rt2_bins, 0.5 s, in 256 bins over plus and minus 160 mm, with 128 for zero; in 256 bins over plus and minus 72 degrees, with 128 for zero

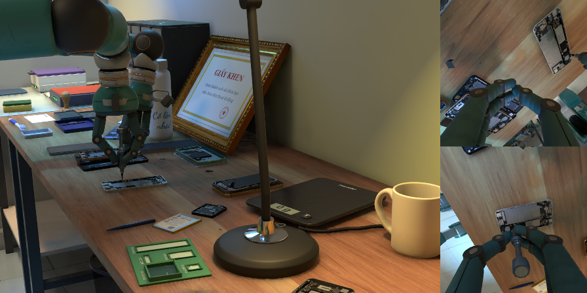R 516 -82 71, 0 0 -100, 96 -29 0, 4, tips 0 -10 145, 12 9 146, -12 13 145. L 580 46 55, -29 -12 -95, -70 -65 29, 0, tips 0 6 145, 12 -4 146, -12 -3 146. Base. Camera 172 -1256 391, 43 87 -25, 90 -45 -2

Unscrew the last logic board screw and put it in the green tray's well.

0 131 127 128 128 128 30 255 128 133 125 128 124 127 128 125 126 128 128 128 128 128 128 255 128 128 128 128 128 128 128 128 128 128 128 128
